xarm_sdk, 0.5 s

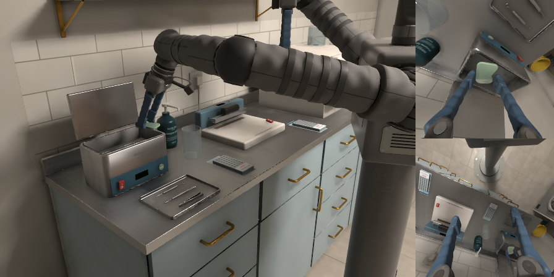R 327 -94 1279, 0 0 -100, -12 99 0, 124. L 731 81 1072, 41 -2 -91, 3 100 0, 45. Camera 252 1011 1410, 27 -89 -37, -96 -28 -2
right.set_servo_cartesian([327.1, -94.0, 1278.6, 179.9, 0.0, -172.8])
right.set_gripper_position(850)
left.set_servo_cartesian([731.2, 80.7, 1072.2, -179.9, 24.3, 178.1])
left.set_gripper_position(309)

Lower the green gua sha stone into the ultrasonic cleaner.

right.set_servo_cartesian([327.0, -94.1, 1278.6, 179.8, 0.0, -172.8])
left.set_servo_cartesian([804.2, 115.6, 1003.6, -179.9, 25.4, 181.7])
left.set_gripper_position(242)
